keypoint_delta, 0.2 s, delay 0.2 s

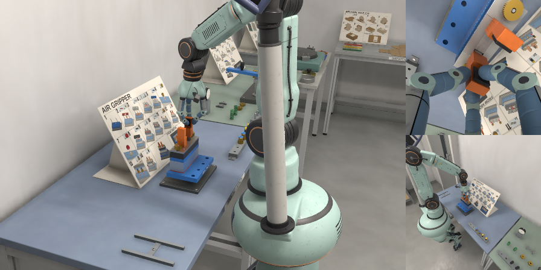R -25 563 1379, -2 100 4, -95 -3 31, 14, tips 0 -12 145, 13 8 146, -15 8 146. Base. Camera 768, 1 41 91, 100 -3 0

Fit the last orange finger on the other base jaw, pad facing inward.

R503510501481500501507500493t500504498i482496491m519496490 B500500500
